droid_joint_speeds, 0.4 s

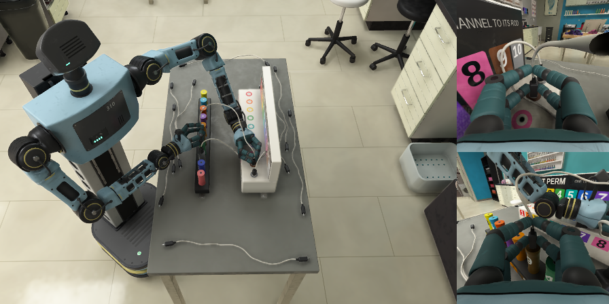R joints 25 0 -86 89 2 -3 114, 238 316 143, 9 100 -3, 100 -9 -2, 0, tips 19 -7 128, 19 7 129, -19 12 131, -19 -13 131. L joints 20 84 -69 99 59 43 97, 487 348 129, 87 -50 -7, -50 -87 -2, 0, tips 18 6 128, 19 -8 129, -19 -10 130, -19 14 131. Torso joints 733. Base. Camera 922 -341 1306, -37 45 -82, 78 63 0

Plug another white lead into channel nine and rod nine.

[0.01, -0.05, -0.01, -0.03, 0.00, -0.05, -0.01, 1.00, 0.000, 0.000, 0.000, 0.000, 0.000, 0.000, 0.000, 0.000, 0.000, 0.000, 0.000, 0.000, 0.02, -0.01, 0.02, 0.01, 0.00, -0.06, -0.01, 1.00, 0.000, 0.000, 0.000, 0.000, 0.000, 0.000, 0.000, 0.000, 0.000, 0.000, 0.000, 0.000, -0.001, 0.000, 0.000, 0.000]
